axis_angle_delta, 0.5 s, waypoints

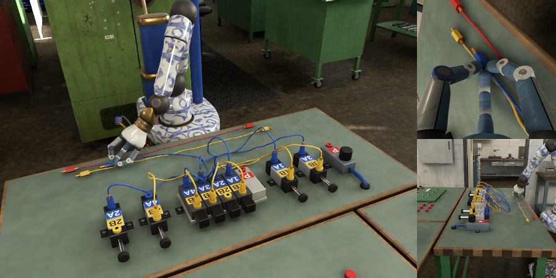R 360 -312 15, 7 -72 -69, -7 69 -72, 7, tips 0 -17 146, 12 2 145, -5 -1 142. Base. Camera 1383 -368 701, -79 31 -53, 39 92 -3

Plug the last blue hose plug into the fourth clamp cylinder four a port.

position: 1.5 0.2 4.0; rotation: 0.76 -0.43 -0.49 13.1; gripper: 0.0; thumb: 0.0 0.0 0.0; index: -1.3 -0.2 -0.6; middle: 1.6 -0.2 -1.0
base: 0.0 0.0 0.0
